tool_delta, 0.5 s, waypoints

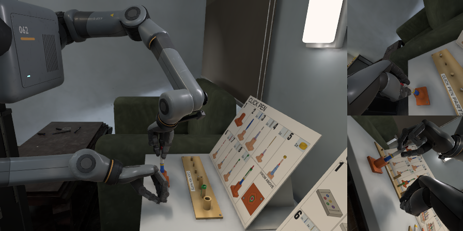R -31 414 557, 56 82 -14, 75 -42 52, 0, tips 17 41 123, 24 52 125, 6 50 124, -13 51 121. L -28 350 705, -1 100 0, 46 1 -89, 7, tips 16 -36 124, 25 -60 125, 6 -58 124, -14 -43 56. Base. Camera 466, 1 30 95, 100 -3 0

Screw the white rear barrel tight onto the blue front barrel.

R500500500t500503500i500498499m500500499r499501500 L500499499499500423518t500509499i501492499m500491500r500503509 B500500500
